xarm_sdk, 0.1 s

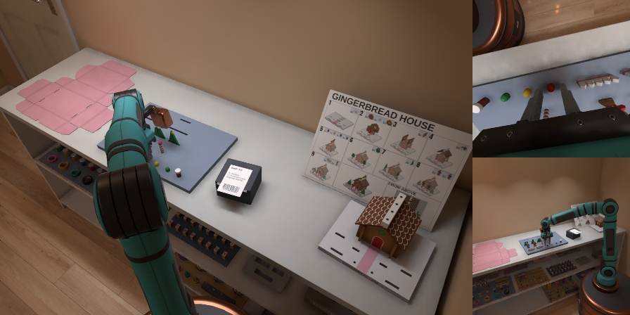R 564 307 44, 0 0 -100, 31 95 0, 34. Camera -227 -277 959, 66 21 -72, 25 -97 -5
arm.set_servo_cartesian([564.3, 307.4, 44.5, -179.9, -0.1, 162.1])
arm.set_gripper_position(266)

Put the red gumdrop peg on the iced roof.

arm.set_servo_cartesian([563.8, 306.7, 30.1, -179.9, -0.1, 162.1])
